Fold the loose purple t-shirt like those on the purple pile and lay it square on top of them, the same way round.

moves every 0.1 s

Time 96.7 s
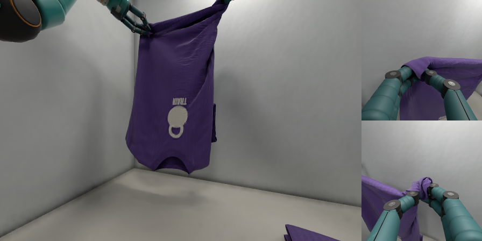C500 R537399348501515599600500499000t500497645i512504648m488503647e580449269 L463400377567514573574500433000t500505646i512496648m488494647e428457297 E510500

hold
R501501501 L501501502
R502502504501501500500 L501502504501499500500
R503504507501502500500 L502504506501498500500
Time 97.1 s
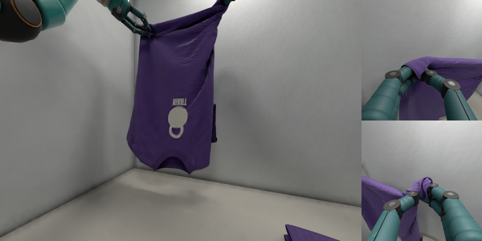C500 R538400348501514599600500499000t500497645i512504648m488503647e580449270 L464400378566514574574500433000t500505646i512496648m488494647e428457297 E510500

R503506509501502500500 L503505508501498499500
R504506510501502500500 L504506510501498499500
R505507511502503500500 L504508511501497499500
R506507512502503499500 L505508511501497499500
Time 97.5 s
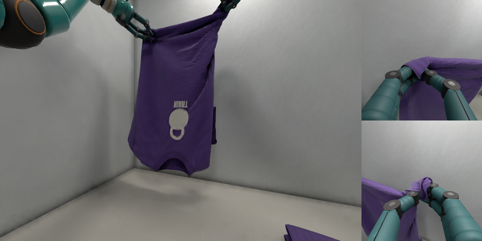C500 R540403353505512599600500495000t500497645i512504648m488503647e580451270 L465403382564512576576500436000t500505646i512496648m488494647e429460298 E510500

R506507513502503499500 L505508512502497499500
R505507512502503500500 L504507512502497499500
R505508512502503500500 L503508512501497499500
R505507512502503500500 L504507511501497499500
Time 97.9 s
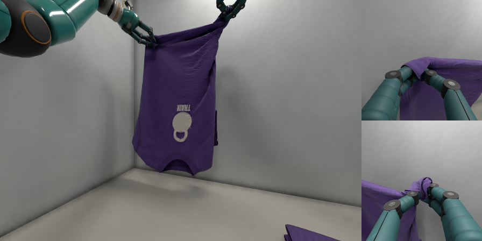C500 R542406358509509599600500491000t500497645i512504647m488503647e580454272 L467406387561509579579500439000t500505646i512496648m488494647e431462298 E510500

R505507512501503500500 L505508511501497499500
R505507512501503500500 L505508511502497499500
R505508512502503500500 L504508512502497499500
R505508512502503500500e500504501 L504507512501497500500
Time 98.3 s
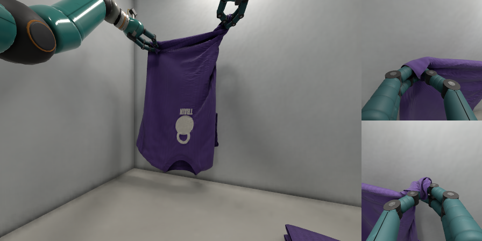C500 R544409364514507599599500486000t500497645i512504647m488502647e578457273 L469409392558506581581500442000t500505646i512496648m488494647e432465299 E510500

R505507512502503499500e500502501 L504507511501497500500
R506506512502503499500 L504507511502497499500
R506508512502503500500 L504509512502497499500
R505507512502503500500 L504507511502497499500e509504501
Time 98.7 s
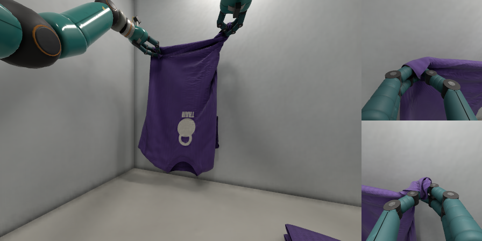C500 R547412369518504598598500482000t500497645i512504647m488502647e578458273 L471412398555504584584501445000t500505646i512496648m488494647e434467299 E510500

R504507512502503500500 L504507511501497499500
R505507512502503500500 L505508511501497499500
R505508513501503500500 L504508512501496499500
R505507511501503500500 L504507511501497499500
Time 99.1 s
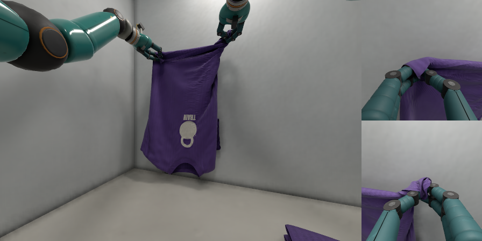C500 R549416375523502597597500477000t500497645i512504647m488502647e576460274 L473416403551502586586500449000t500505646i512496648m488494647e438468299 E510500

R504505509502503500500 L503505509501498499500
R503504507 L502504506501498500500
R502503505 L502503504501498500500
hold
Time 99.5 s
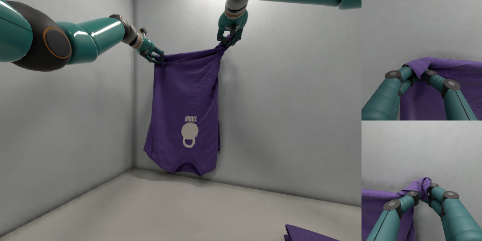C500 R550417378525501597597500475000t500497645i512504647m488502647e574461275 L474417406548500587587500452000t500505646i512496648m488494647e439468299 E510500

hold
L499500500
hold
R501500500500501500500
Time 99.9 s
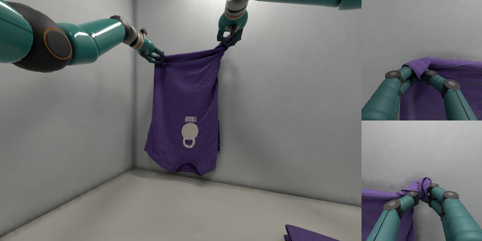C500 R550417378525501597597500475000t500497645i512504647m488502647e574461275 L474418406548500588588500452000t500505646i512496648m488494647e439468299 E510500

hold
hold
hold
hold
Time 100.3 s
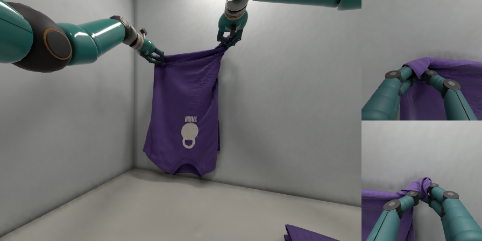C500 R551417378526501597597500474000t500497645i512504647m488502647e574461275 L474418406548500588588500452000t500505646i512496648m488494647e439468299 E510500

hold
hold
E495511
E486529
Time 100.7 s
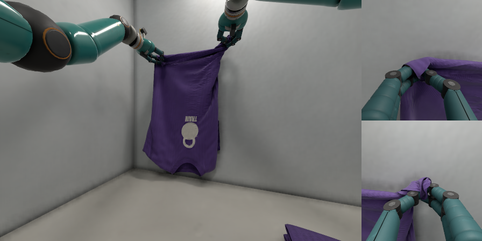C500 R550417378526501597597500474000t500497645i512504647m488502647e574461275 L474418406548500588588500452000t500505646i512496648m488494647e439468299 E510501

E479542
E481538
hold
hold
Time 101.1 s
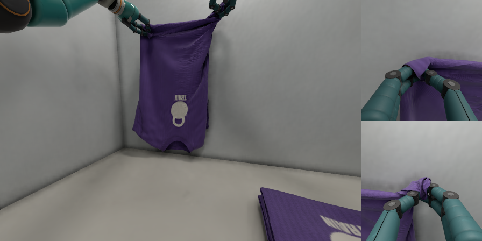C509 R536411379517501599599500483000t500497645i512504647m488502647e569455279 L457411400540500592592500460000t500505646i512496648m488494647e432462291 E505509

hold
hold
hold
hold
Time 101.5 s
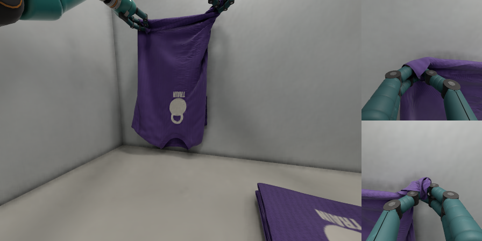C510 R534411380516501599599500484000t500497645i512504647m488502647e568454280 L455411400539500592592500461000t500505646i512496648m488494647e431461290 E505510

hold
hold
hold
hold
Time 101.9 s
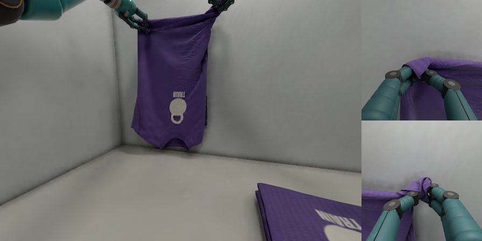C510 R534411380516501599599500484000t500497645i512504647m488502647e568454280 L455411400539500592592500461000t500505646i512496648m488494647e431461290 E505510

hold
hold
hold
hold
R500503498 L499502498
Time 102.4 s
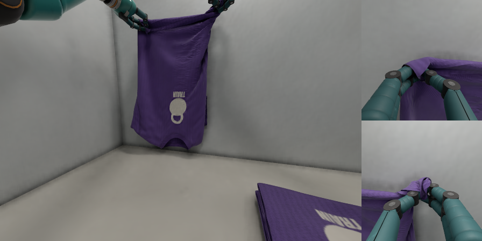C510 R534411380516501599599500484000t500497645i512504647m488502647e568454280 L455411400539500592592500461000t500505646i512496648m488494647e431461290 E505510

R499506496500499500500 L499505497499501500500
R499509494 L498509495
R499510492499498500500 L497509492499501501500
R498513490498498500500 L496513490498502501500
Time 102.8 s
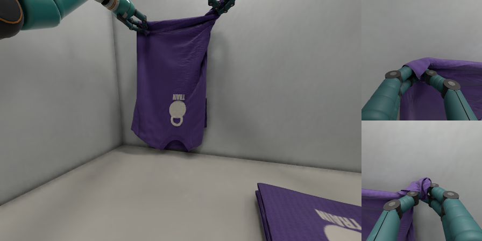C510 R534414377514501599599500486000t500497645i512504647m488502647e571458280 L455414398541502591591500459000t500505646i512496648m488494647e429467291 E505510

R497514488498498500500e512508499 L496513489498502501500
R497514487497499500500e510506498 L495513487498501501500
R497513486497500500500e507506499 L495512486497500501500
R496510484497500501500e505505499 L495510485497500501500
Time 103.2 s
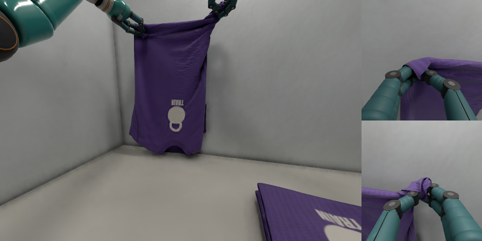C510 R532420372512505599599500488000t500497645i512504647m488502647e575461279 L453420392542505591591500458000t500505646i512496648m488494647e426474290 E505510

R496513484496500501500e505505500 L495513485497500502500
R496510483496500500500 L495510484497500502500
R496511484496500500500 L496510483496500501500e495512498
R496511484496501501500 L496510483497500501500e496512498
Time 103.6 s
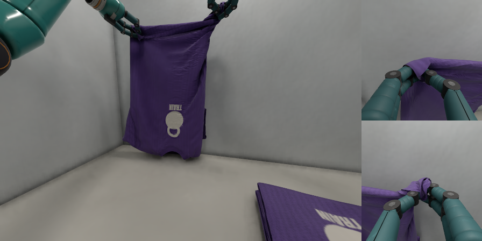C510 R530425365512511599599500488000t500497645i512504647m488502647e577463279 L451425385542511590591500458000t500505646i512496648m488494647e423481290 E505510

R496511484496501501500 L496510484497500502500
R496513485496500500500 L495512486496500502500
R496512485496500500500 L495511485496500502500
R497512485496500501500 L496512485497500502500
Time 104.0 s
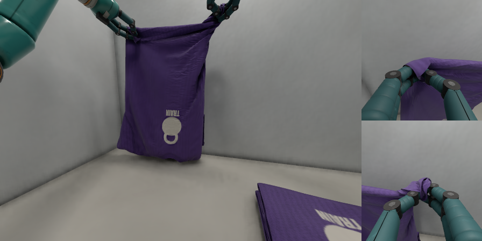C510 R529431358512516598599500488000t500497645i512504647m488502647e578465279 L450431378541517589591500458000t500505646i512496648m488494647e420486288 E505510

R496512485496500501500 L496512485497501501500
R496512485496500500500 L496512486496501501500
R496513486496500500500 L495511486496500502500e496509497
R497513486496501500500 L496512485497500502500
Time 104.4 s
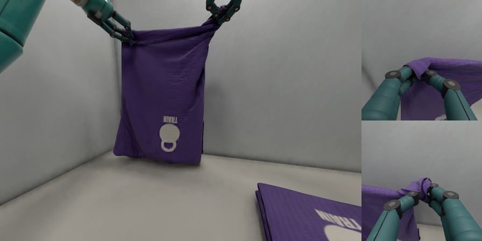C510 R527436351512522597599500488000t500497645i512504647m488502647e579468279 L448436372542522588591500457000t500505646i512496648m488494647e417491287 E505510

R497513486496501501500 L497513485497500502500
R496512485496500501500e502502500 L496512486496500502500
R496513485496500500500 L496512486496500501500
R497513486496500500500 L496513486496500501500
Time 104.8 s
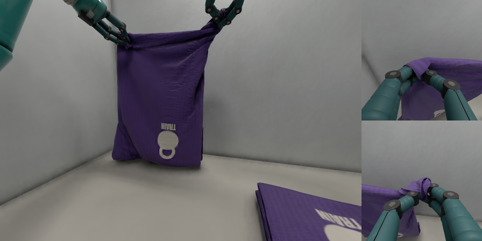C510 R526442345512527595599500488000t500497645i512504647m488502647e579469279 L447442366541527587590500457000t500505646i512496648m488494647e414495285 E505510

R496513486496500501500 L495513486497500502500
R497513486496500501500 L495513486497500502500
R497514486496500500500 L496513486496500502500e497508496
R497513486496500500500 L497513486496500502500
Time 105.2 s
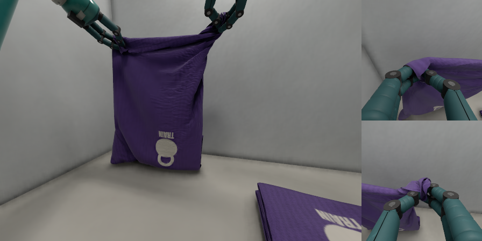C510 R524448339511533594599500488000t500497645i512504647m488502647e578472279 L445448359540533585591500458000t500505646i512496648m488494647e411499283 E505510

R496513487496501501500 L497513486497500502500
R496515487496501501500 L496514486496500501500
R496515486496500500500 L495513487496500501500
R497514486496500500500e501503499 L496513487497500502500e488506493
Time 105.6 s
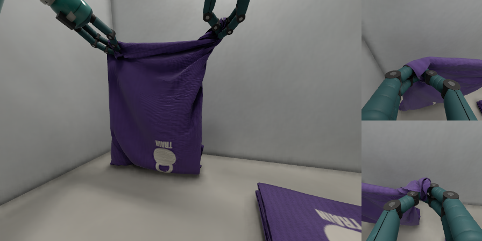C510 R522455333511538592599500488000t500497645i512504647m488502647e577475280 L443454353539538584591499458000t500505646i512496648m488494647e409503280 E505510

R497514487496500500500e506494498 L497513487497500502500e482504491
R497514487496500501500e510487497 L496514487496500502500
R497514487496500501500e510485497 L496514487496500502500
R497513489496500500500e507487497 L497513488497500501500e487505492
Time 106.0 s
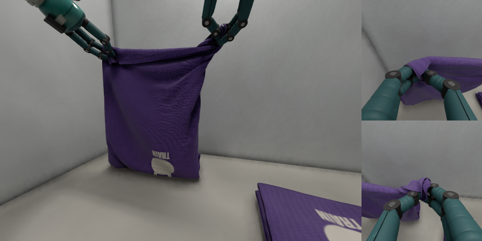C510 R521461327511543590599500488000t500497645i512504647m488502647e580471279 L442461348538544582591500458000t500505646i512496648m488494647e403505277 E505510

R498512490497500500500e505491498 L497511490498500501500e482501490
R498508492497500500500e504494498 L497508493498500501500e486500492
R499506495e502496499 L498506495
R500503498e501497500
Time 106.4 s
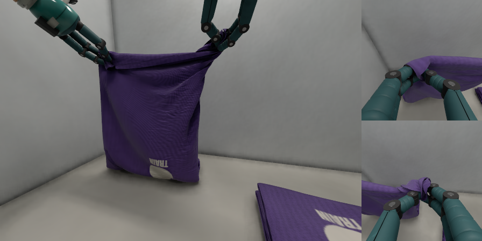C510 R520465324511546588599499488000t500497645i512504647m488502647e582468278 L441465344538546580591500458000t500505646i512496648m488494647e398506273 E505510

L500501499
hold
L500499500
hold
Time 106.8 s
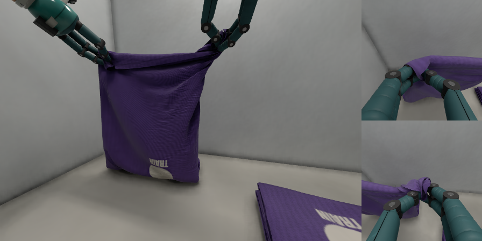C510 R520465324511546588599500488000t500497645i512504647m488502647e582467278 L441465344538546580591500458000t500505646i512496648m488494647e398506273 E505510

hold
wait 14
R500500501 L500500501 B499500500
R500500502 L500500502 B498500500
R501500502 L500500503 B497501500
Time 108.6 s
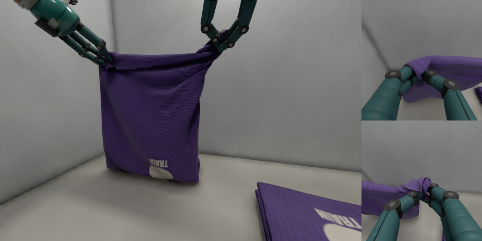C510 R520465324511547588599499488000t500497645i512504647m488502647e582468278 L441465344538546580591500458000t500505646i512496648m488494647e398506273 E505510

R501500503 L501500503 B496501500
R501499505 L501500505 B495501500
R502499506 L502499506 B494501500
R503500507 L502499507 B492501500
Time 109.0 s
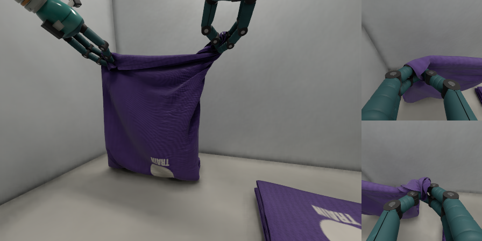C510 R519468330512547588599500487000t500497645i512504647m488502647e580471281 L440468351539546580590500456000t500505646i512496648m488494647e396509279 E505510

R502500508 L502500508 B491501500
R502500509 L502500509 B491501500
R502499510500500501500 L502500510 B490502500
R503500511 L502501512 B489502500
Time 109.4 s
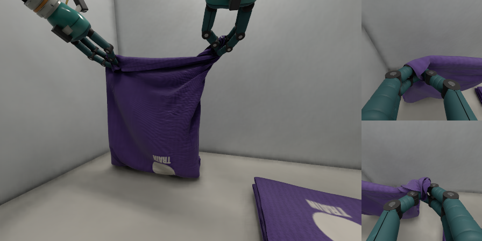C510 R525469331512547588599500486000t500497645i512504647m488502647e586472277 L447469352539546580590500456000t500505646i512496648m488494647e403508277 E505510

R503500511 L502500512 B488502500
R503500512 L503500511e507496505 B487502501
R504500513 L504500512e508496505 B486502501
R503500514 L503500514e507495505 B485502500
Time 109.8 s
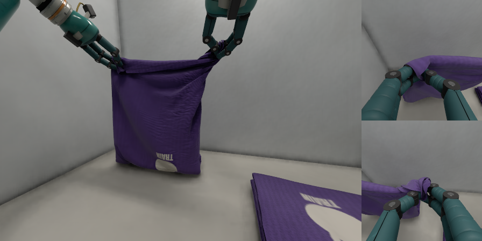C510 R525469336512547588599500486000t500497645i512504647m488502647e585473277 L446469358539546579590500456000t500505646i512496648m488494647e403508280 E505510

R503500515 L503500515e506494505 B485502500
R504500515 L504501515e506495505 B485503500
R504499515 L504500515e507494506 B485503500
R504500516 L503500516500500500500 B484503500
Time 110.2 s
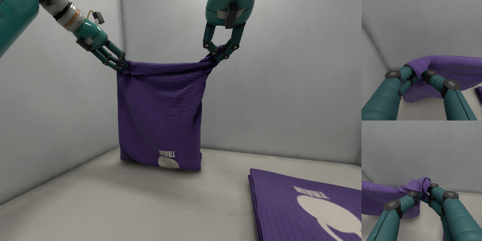C510 R529465345512547588599500487000t500497645i512504647m488502647e588469279 L450464366539546580590500456000t500505646i512496648m488494647e409501283 E505510

R504500516 L503501516 B483502500
R504499515e500497500 L504500515 B483502500
R504499515e500497500 L504500515 B483503500
R504500517e499499500 L504500517 B483503500
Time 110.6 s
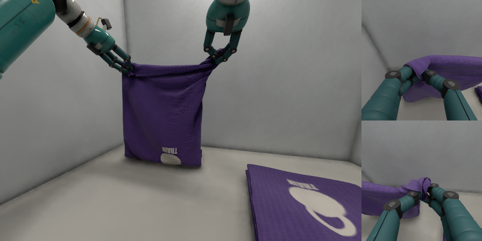C510 R529468352512547588599500487000t500497645i512504647m488502647e586472279 L450468373539546580590500456000t500505646i512496648m488494647e410501285 E505510

R503501517e499500500 L504501517 B483503500
R504500516 L504500516 B484503501
R505500516 L504500516 B484502501
R504500516 L504500516 B484502500
